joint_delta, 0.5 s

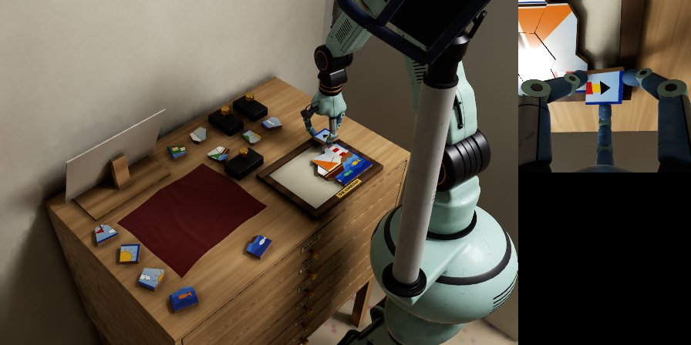R joints 12 21 125 1 30 20, 381 -82 50, -1 0 -100, 84 -54 -1, 48, tips 0 -31 147, 28 16 146, -27 16 146. Torso joints 314. Base. Camera -338 895 1027, 52 -51 -69, -70 -71 0

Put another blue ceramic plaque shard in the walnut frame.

R498506500506492492485t500506498i495495498m504496498 B500500500
